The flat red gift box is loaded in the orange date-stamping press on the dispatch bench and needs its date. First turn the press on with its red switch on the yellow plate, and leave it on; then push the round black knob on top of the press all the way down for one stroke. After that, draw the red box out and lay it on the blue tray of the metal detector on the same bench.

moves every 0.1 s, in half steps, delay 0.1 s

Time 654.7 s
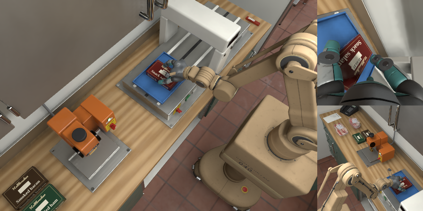C563 R521725417430546555535455582102t500420620i520511620m430540619e611624355

R562432449i526515500
R558438452i524514500
R551448461i520512500
R539460471i516509499
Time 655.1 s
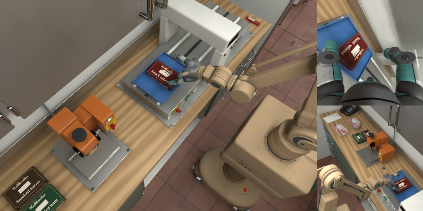C563 R533713408430546555536455582123t500419619i547527620m430540620e629615343

R520478485i514508499
Ri512507499
R500500500i511507500
Ri510506500
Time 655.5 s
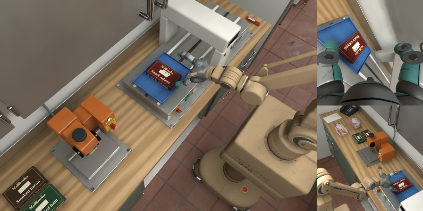C563 R536710406430546555536455582133t500419619i561535620m430540620e634614340

hold
hold
R498500501
hold
